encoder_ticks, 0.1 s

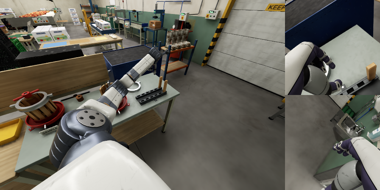R joints 112 67 -60 90 -96 106 -159, 491 -426 549, 0 0 -100, 100 0 0, 96, tips 15 -12 123, 21 106 124, 4 106 125, -13 107 122, -28 104 102. L joints 52 47 -21 71 19 -89 72, 653 569 227, 23 -7 -97, -27 -96 0, 15, tips 15 -26 124, 15 -68 125, 7 -44 74, -10 -40 66, -22 -39 60. Torso joints 731. Head 50 43. Camera 104 63 648, 48 56 -68, 76 -65 0
3325,2811,1364,3075,957,3257,236,96,15,-12,123,21,106,124,4,106,125,-13,107,122,-28,104,102,2634,2582,1809,2855,2263,1033,2865,15,15,-26,124,15,-68,125,7,-44,74,-10,-40,66,-22,-39,60,731,2612,2532

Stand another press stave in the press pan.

3325,2812,1364,3074,957,3256,236,96,15,-12,123,21,106,124,4,106,125,-13,107,122,-28,104,102,2743,2480,1758,2662,2181,1094,2885,15,15,-25,124,15,-69,125,7,-44,74,-10,-40,66,-21,-39,60,731,2611,2532
